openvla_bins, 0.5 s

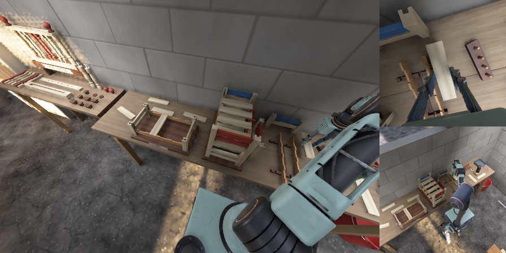R 685 97 724, 1 60 80, 95 25 -20, 43. Base. Camera 713, 0 -61 -80

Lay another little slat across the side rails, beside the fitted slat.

56 70 101 128 128 128 61 128 128 128
